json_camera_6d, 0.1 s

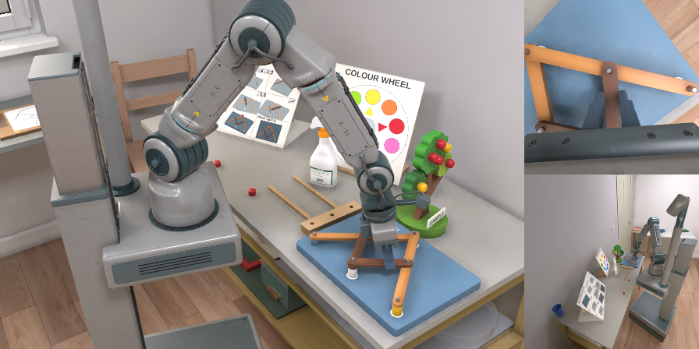R 273 183 1189, 25 83 49, -6 52 -85, 20. Camera 852, -4 -85 -52
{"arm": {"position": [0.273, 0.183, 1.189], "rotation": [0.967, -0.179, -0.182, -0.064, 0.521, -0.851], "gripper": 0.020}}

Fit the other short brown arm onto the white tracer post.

{"arm": {"position": [0.273, 0.184, 1.190], "rotation": [0.966, -0.183, -0.185, -0.064, 0.522, -0.851], "gripper": 0.000}}
